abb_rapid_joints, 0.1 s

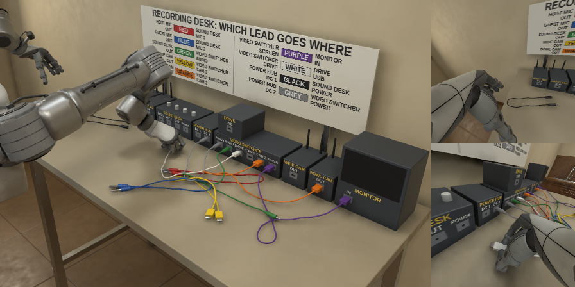R joints 100 16 -113 72 -108 75 -18, 699 -9 864, 40 14 -91, 33 -94 0, 3, tips 17 36 121, 19 64 123, 7 47 69, -11 45 61. L joints 65 117 -64 123 -101 47 -95, 501 438 1093, 27 -32 -91, -77 -64 0, 104, tips 9 10 133, 25 -112 135, 6 -113 135, -11 -113 131. Torso joints 700. Base. Camera -237 -1087 1609, 65 61 -45, 68 -73 0
T_ROB_R: MoveAbsJ [100.1,16.1,-113.2,71.6,-107.9,75.3,-17.9], vmax, fine, tool0;
T_ROB_R: g_MoveTo 2.9;
T_ROB_R: Set_thumb [17.4,36.5,121.5];
T_ROB_R: Set_index [18.7,63.7,122.7];
T_ROB_R: Set_middle [7.2,47.4,69.5];
T_ROB_R: Set_ring [-10.7,44.8,61.4];
T_ROB_L: MoveAbsJ [65.4,117.4,-64.3,123.0,-100.7,47.4,-95.4], vmax, fine, tool0;
T_ROB_L: g_MoveTo 103.7;
T_ROB_L: Set_thumb [8.8,9.9,133.1];
T_ROB_L: Set_index [24.9,-112.5,134.8];
T_ROB_L: Set_middle [6.5,-112.6,135.3];
T_ROB_L: Set_ring [-11.4,-113.2,131.3];
Set_torso [700.2];
Set_base [0.0,0.0,0.0];

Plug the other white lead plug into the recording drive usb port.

T_ROB_R: MoveAbsJ [102.2,17.5,-112.4,73.2,-106.8,76.4,-18.6], vmax, fine, tool0;
T_ROB_R: g_MoveTo 0.0;
T_ROB_R: Set_thumb [19.4,52.5,115.5];
T_ROB_R: Set_index [21.7,49.7,115.7];
T_ROB_R: Set_middle [7.1,48.4,67.5];
T_ROB_R: Set_ring [-10.7,45.8,60.4];
T_ROB_L: MoveAbsJ [65.4,117.5,-64.4,123.1,-100.6,47.3,-95.4], vmax, fine, tool0;
Set_base [0.1,0.0,0.0];
